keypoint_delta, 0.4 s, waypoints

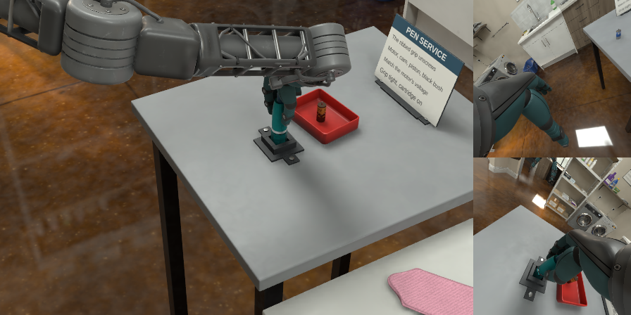R 74 837 1080, -1 100 3, -39 -3 92, 20, tips 15 29 124, 25 64 125, 6 64 125, -10 41 58. L -331 779 1404, 0 100 0, -71 0 -70, 96, tips 15 12 123, 21 -106 124, 4 -106 125, -13 -107 122. Camera 916, 0 66 75, 100 1 0

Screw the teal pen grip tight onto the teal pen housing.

R495500499481500512532501486t502511497i499493498m500494498r500501498 L500499500500501501501501500
